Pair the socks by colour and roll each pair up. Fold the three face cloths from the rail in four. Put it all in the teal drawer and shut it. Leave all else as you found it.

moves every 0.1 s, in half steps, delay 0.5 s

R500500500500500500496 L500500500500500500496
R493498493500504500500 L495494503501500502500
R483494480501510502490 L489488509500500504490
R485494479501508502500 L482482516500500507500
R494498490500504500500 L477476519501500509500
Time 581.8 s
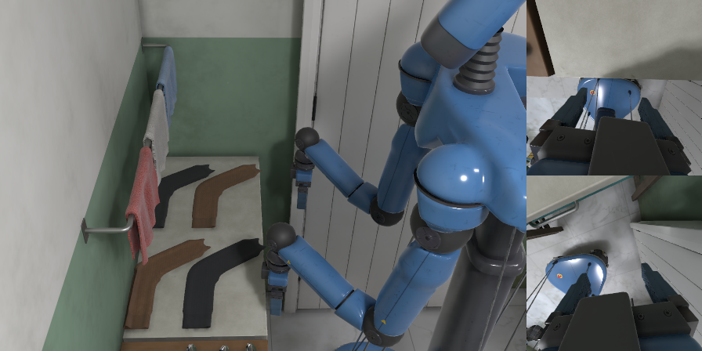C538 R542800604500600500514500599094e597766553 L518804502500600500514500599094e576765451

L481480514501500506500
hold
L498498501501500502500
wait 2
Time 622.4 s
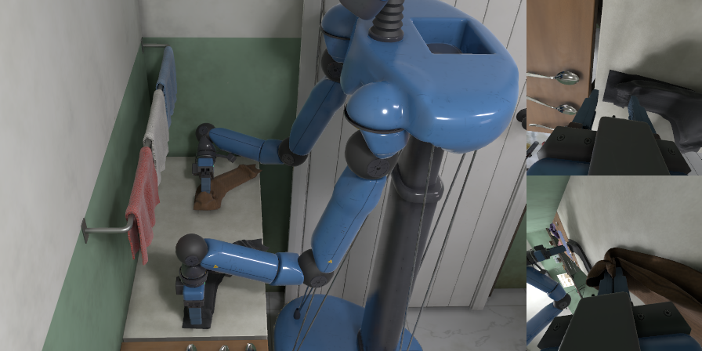C538 R462802603502559419499581559007e533761617 L464798485500600500498500600055e540763493

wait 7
R500500500503500501506
hold
R501500497502500499511
R501498497502500499500
R500498500504500500504
R500496504509500501500
R500492511511500500500
R500490515515500500500
R499488520518500501504
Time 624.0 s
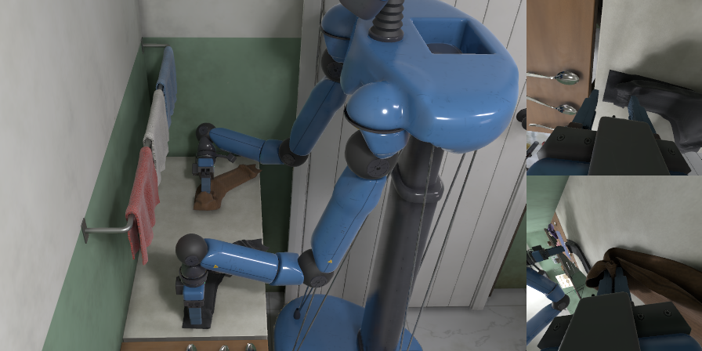C538 R462802603502560420499580560015e533761616 L464798485500600500498500600055e540763493

R499488520520500501500
R499490520520500501500
R500492515515500500500
R500494511511500500500
R499496507507500501500
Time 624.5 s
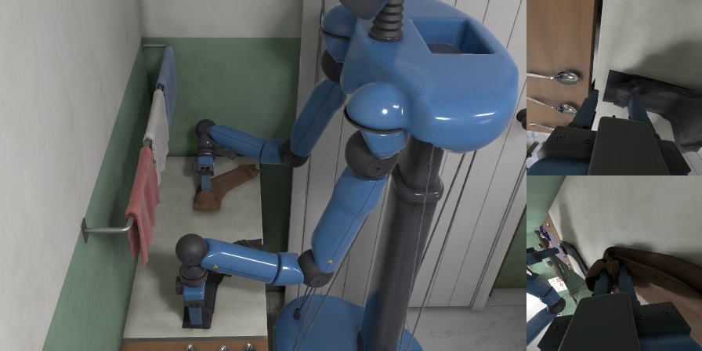C538 R462801605501567426499574567019e534761616 L464798485500600500498500600055e540763493

R499498503503500501500
hold
hold
hold
hold
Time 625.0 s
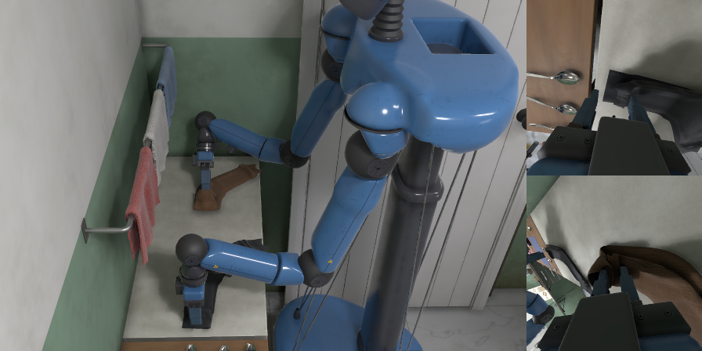C538 R462798609501578437498563578023e534761615 L464798485500600500498500600055e540763493

R500498500 L500498500
R500486500e500486500 L500486500e500488500
R500470500e500470500 L500470500e502470499
R500458500e500458500 L500456500e500458500
R502454499e500456500 L502454499e500458500
R502456499e500458500 L502458499e500458500
R500470500e500464500 L500470500e503464501
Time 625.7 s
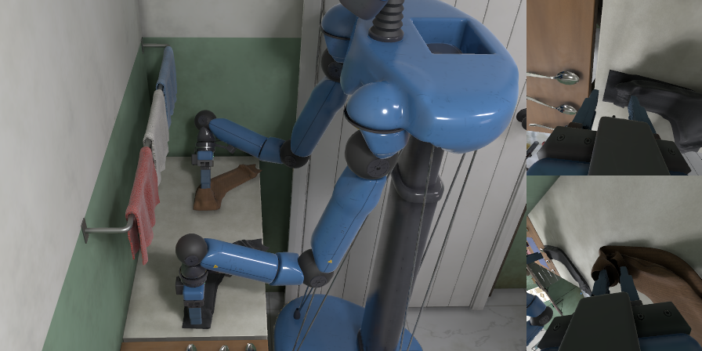C538 R462798610501579438498562579023e534762615 L464798485500600500498500600055e540763493

R500488500 L500486500
hold
hold
hold
hold
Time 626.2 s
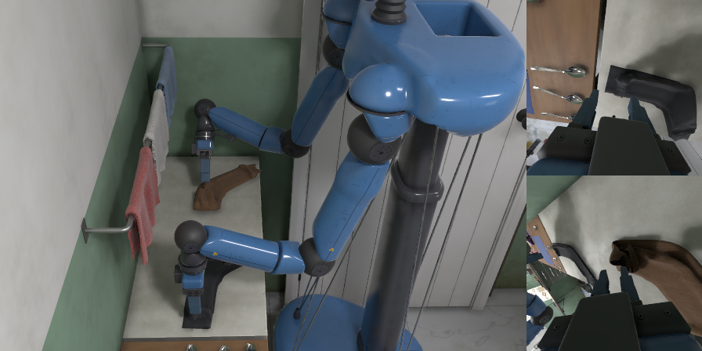C538 R462786609501579438498562579023e534751615 L464786485500600500498500600055e540753493

hold
R501502497509500501505
R500506496517500499510
R501508491523500499500
R502510488526500500517
R501512487530500500500
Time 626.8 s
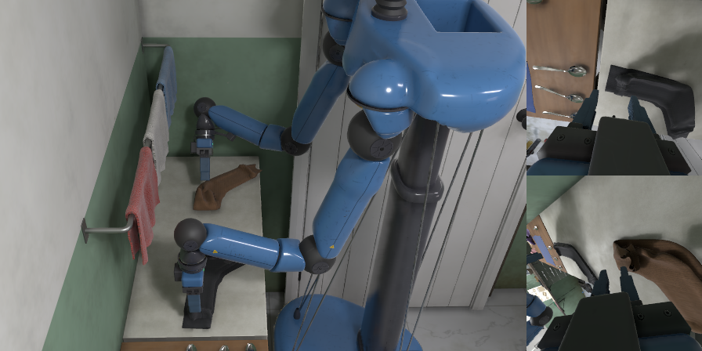C538 R462786609501579438498562579023e534749615 L464785485500600500498500600055e540751493

R501514487533500501508
R501514487535500501500
R501514487535500501507
R501514487535500501500
R501514487537500500507
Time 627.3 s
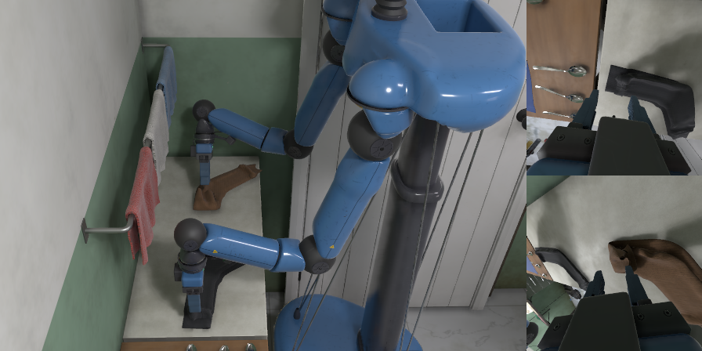C538 R462788608501589454498546589040e536750612 L464785485500600500498500600055e540751493

R499512487535500501500
R499512487533500501505
R502512488529500501500
R502510488526500500503
R501508491522500500500
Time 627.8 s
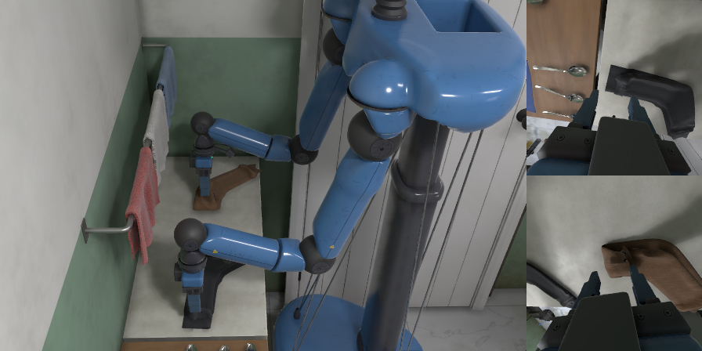C538 R462792604500599486498514599061e539751606 L464785485500600500498500600055e540751493

R500506494518500501500
hold
hold
R500500500500500500500
hold
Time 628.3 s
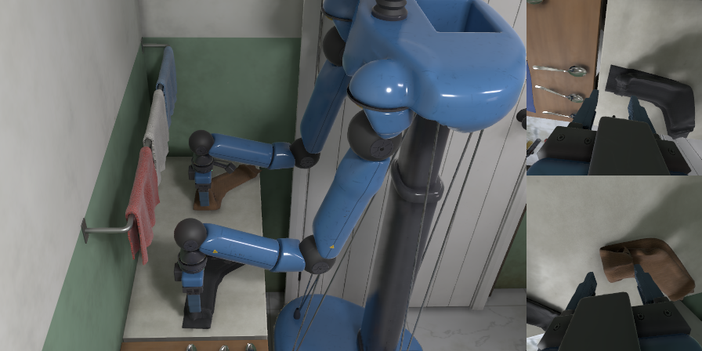C538 R462796601500599515498485599070e540752601 L464785485500600500498500600055e540751493

R501500502499500498507
R500504506493500499500
R501508513487500501516
R501510519485500500500
R500512522482500499520
R501514517485500500500
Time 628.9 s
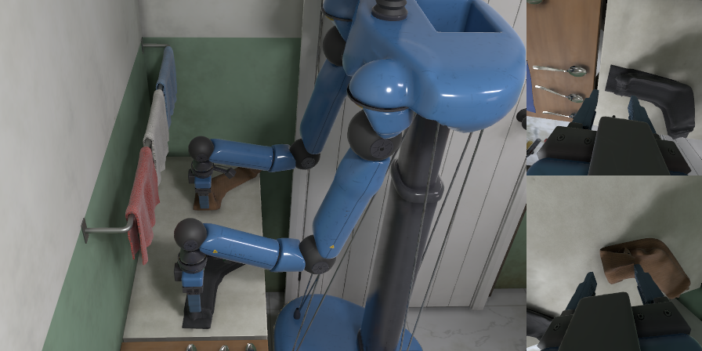C538 R462796600499598521498479598070e540751600 L464785485500600500498500600055e540751493

R501516513489500500500
R500518506
R501520502
R500522500
R500524500500500500497
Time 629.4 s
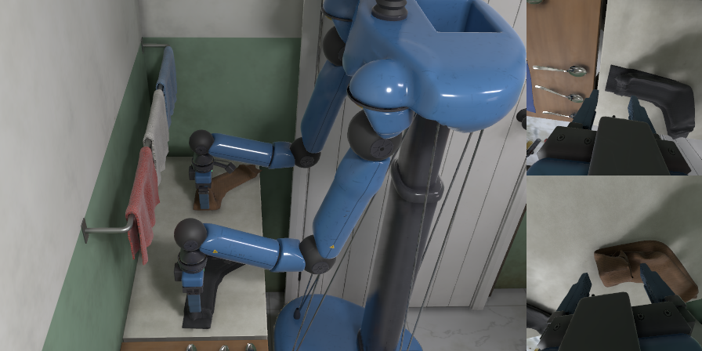C538 R462799604500600508498492600090e541752602 L464785485500600500498500600055e540751493

R500520500
R501516502
R500508504500500500497
R499502509
R499500509501500502497
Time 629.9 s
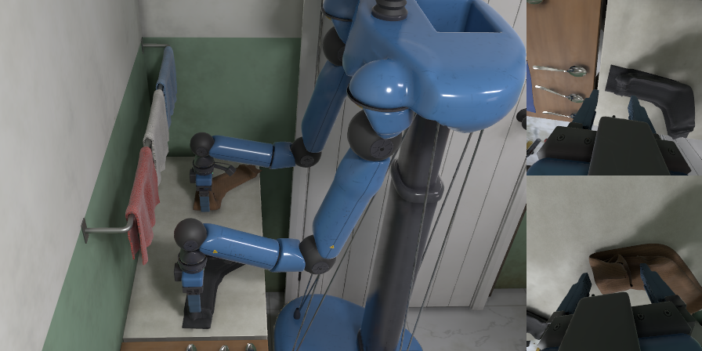C538 R462805605500600505498495600090e541752603 L464785485500600500498500600055e540751493

R500500511503500501500
R500500511502500499497
R500500511502500499500
R499500509502500499497
R499498509503500501500
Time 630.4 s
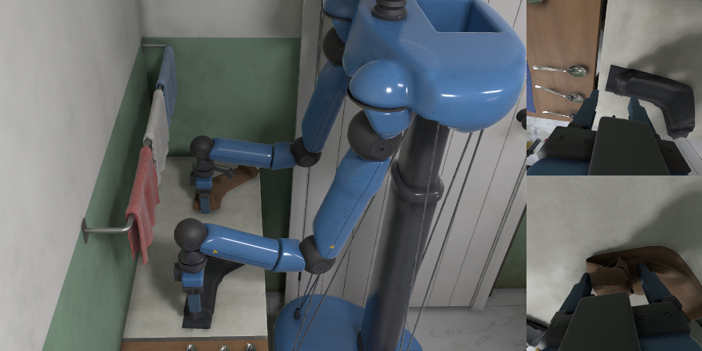C538 R462808607500600505498495600081e541752603 L464785485500600500498500600055e540751493

R500498511503500501497
R502500510
R500500511504500500497
R500500511
R500500511504500500497
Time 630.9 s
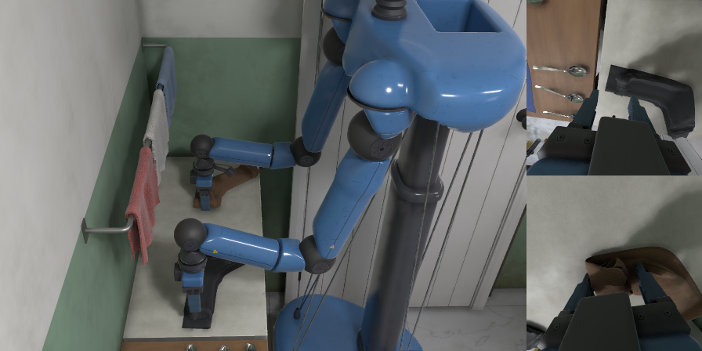C538 R462808609500600507498493600075e541752604 L464785485500600500498500600055e540751493

R500500511506500500500
R500500511509500501497
R500500511511500500500
R501502508508500499497
hold
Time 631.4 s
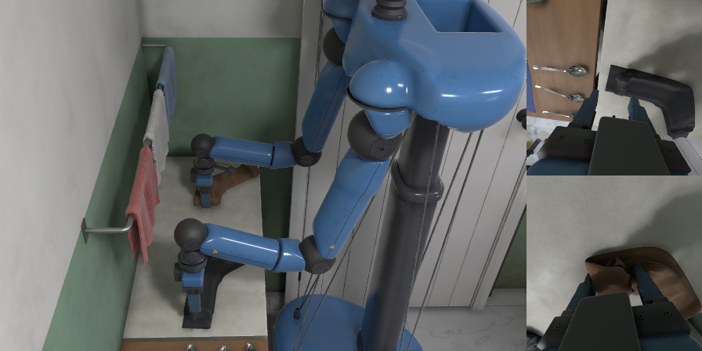C538 R462807612500600510498490600066e542752604 L464785485500600500498500600055e540751493

R500504504502500499497
hold
R501504502503500501497
hold
R501502502500500500497
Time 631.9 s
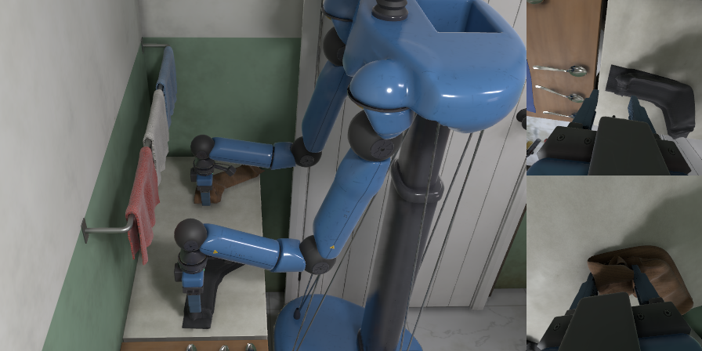C538 R462807614500599516498484599061e542752604 L464785485500600500498500600055e540751493

hold
R500502500502500499497
R500502500
R500502500500500500497
hold
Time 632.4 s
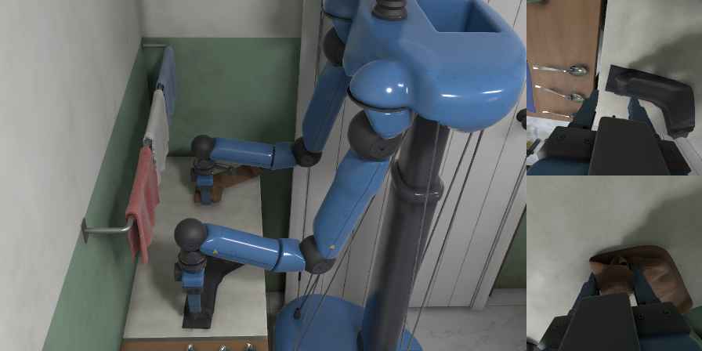C538 R462807614499599516498484599053e542752604 L464785485500600500498500600055e540751493

R500502500500500500497
hold
R500502500500500500497
hold
R500500500502500499497
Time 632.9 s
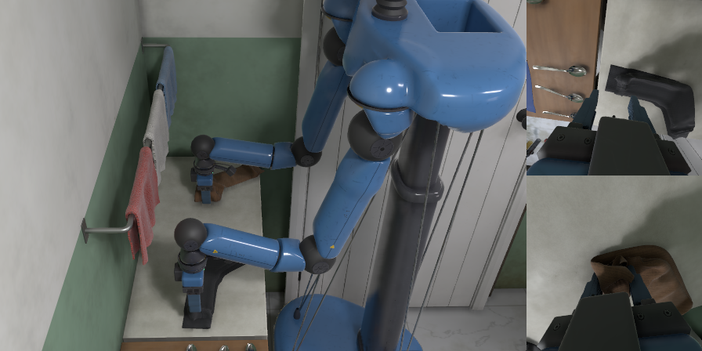C538 R462807614500599516498484599047e542752604 L464785485500600500498500600055e540751493

hold
R499500498500500500497
hold
R500500500500500500497
hold
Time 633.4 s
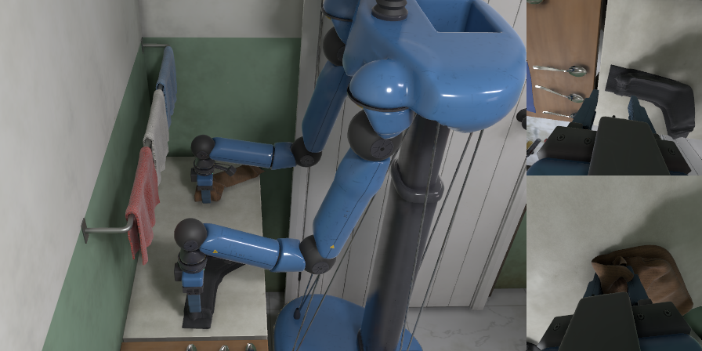C538 R462807614500599516498484599038e542752604 L464785485500600500498500600055e540751493

R500500500500500500497
hold
R500500500500500500497
hold
R500500500500500500497
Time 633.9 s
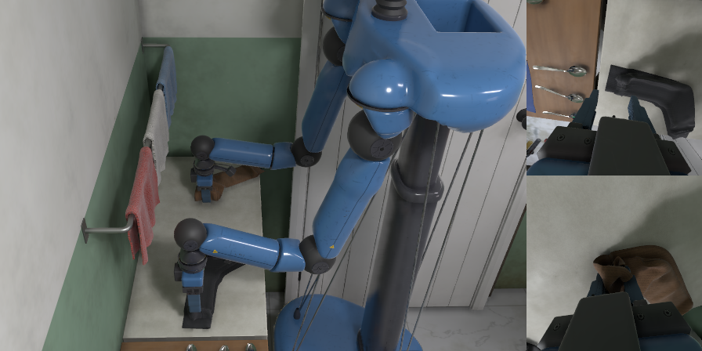C538 R462807614500599517498483599032e542752604 L464785485500600500498500600055e540751493

hold
R500500500500500500497
hold
R500500500500500500497
hold
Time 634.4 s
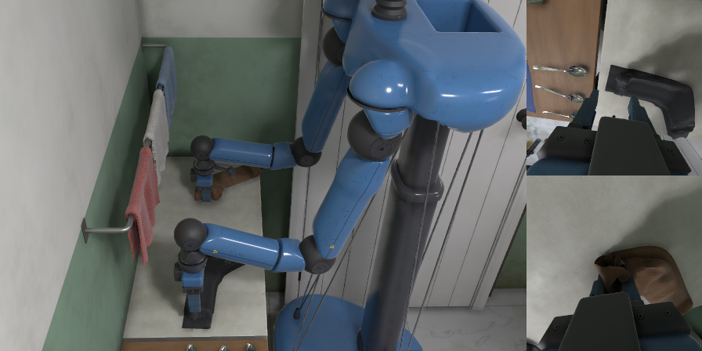C538 R462807614500599517498483599024e542752604 L464785485500600500498500600055e540751493

R500500500500500500497
hold
R500500500498500501497
hold
R500500500500500500497
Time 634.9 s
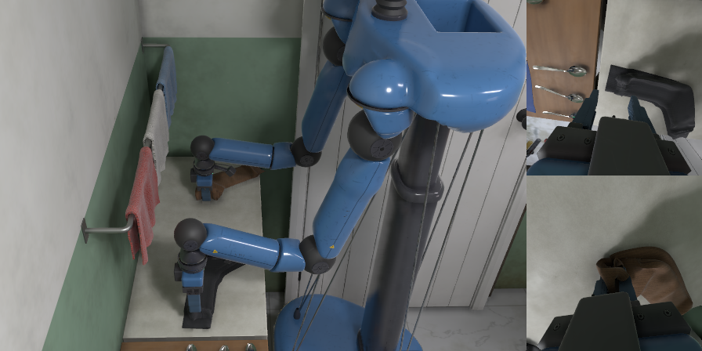C538 R462807614500599517498483599019e542752604 L464785485500600500498500600055e540751493

hold
R500500500500500500497
hold
hold
hold
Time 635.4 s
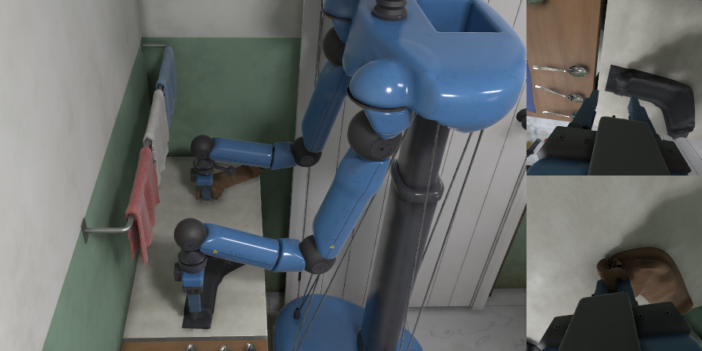C538 R462807614500599516498484599015e542752604 L464785485500600500498500600055e540751493

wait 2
R501500493498498501500
R501496487496498500500
R499494483494496500500
R499492481494496500500
R501494480493494499500
R499494477491494499500
R500496470491494499500
R501496461491492499500
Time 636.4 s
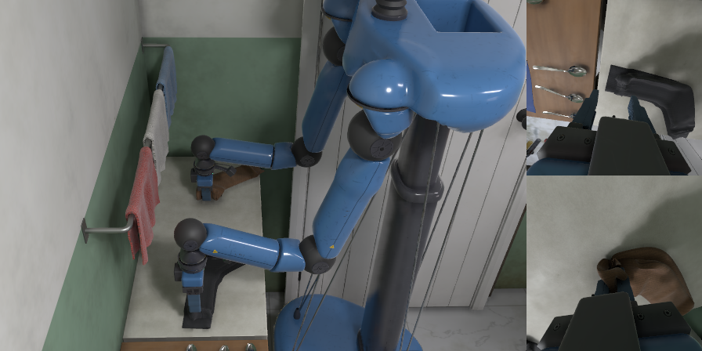C538 R462807613500599515497485599014e542752604 L464785485500600500498500600055e540751493

R500498452491490499500
R499498444490488498500
R500498442488488498500
R502500441488488498500
R500500444486490497497
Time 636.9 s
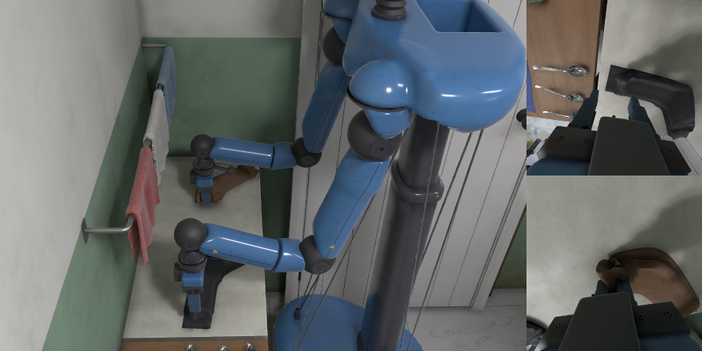C538 R462805607500600508492492599014e542752603 L464785485500600500498500600055e540751493

R499498451486490497500
R498498464486492497500
R499498477483496496500
R500496489481500495500
R499496498479502496500
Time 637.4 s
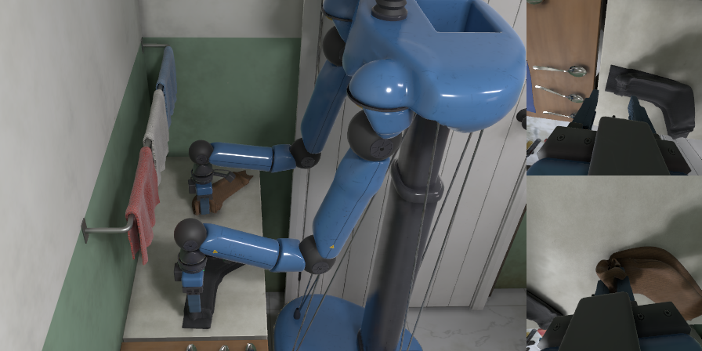C538 R462805592501600499481501598014e541752601 L464785485500600500498500600055e540751493

R499496503474502495500
R500496504472504494500
R500496504469506493500
R500496504469508493500
R500494504469508493500
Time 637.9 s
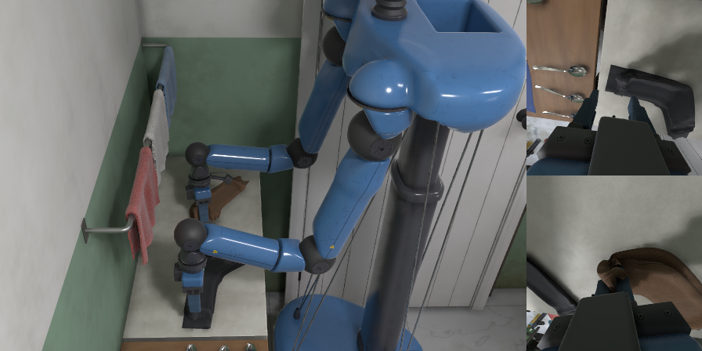C538 R461805583504599484477516596014e538751601 L464785485500600500498500600055e540751493

R499494503470508495500
R500496504470506495500
R502498504470506495500
R500496506471508497500
R499496507471508497500
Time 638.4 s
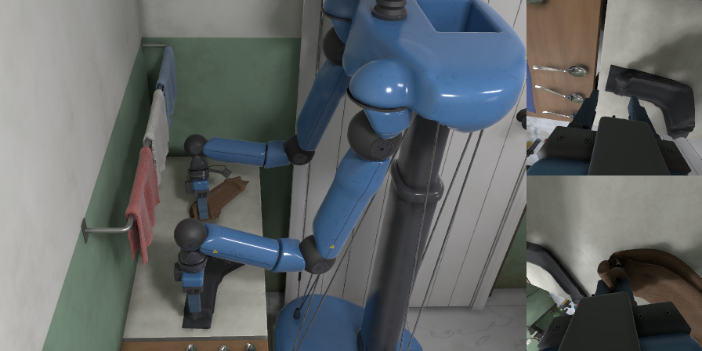C538 R461804584508591458483543589013e536751605 L464785485500600500498500600055e540751493

R499496507472508496497
R500498506473508498500
R502498506478506498500
R500498504482506499500
hold
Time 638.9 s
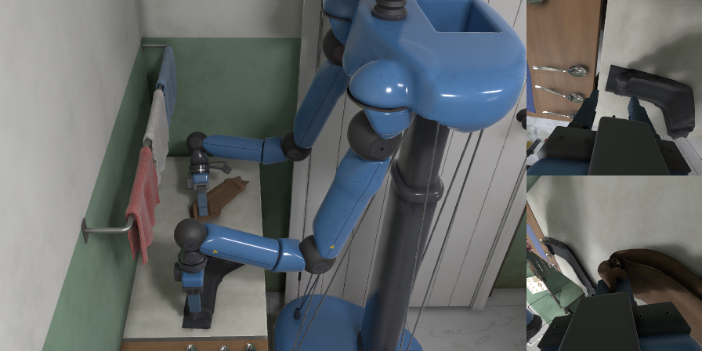C538 R461803585508575434491567574013e534750609 L464785485500600500498500600055e540751493

hold
hold
hold
hold
R502498499
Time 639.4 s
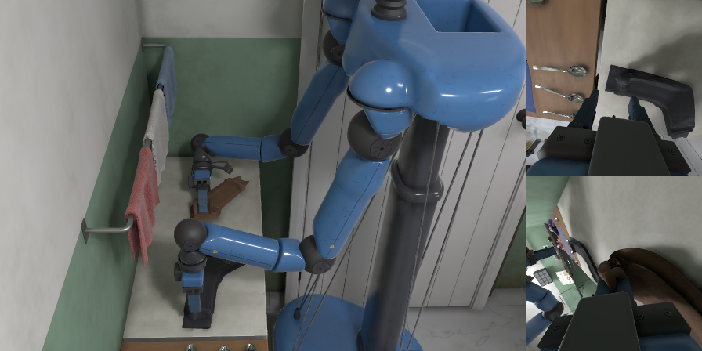C538 R461802587504557418497582557013e532749612 L464785485500600500498500600055e540751493

R501498497500500500513
R501498497
R502496499502500499515
R500496504504500500500
R500496511506500500500
R501494519509502501500
R500492522509502501500
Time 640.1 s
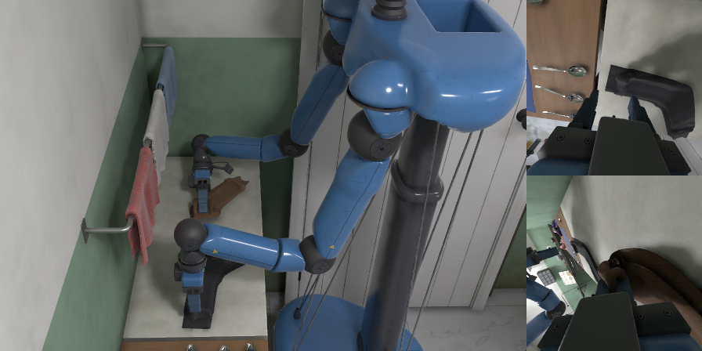C538 R461802587504557418497582557013e533749612 L464785485500600500498500600055e540751493

R500492522511502500500
R501492523513502501503
R499492520513502501500
R500490515515502500506
R499488509517502499500
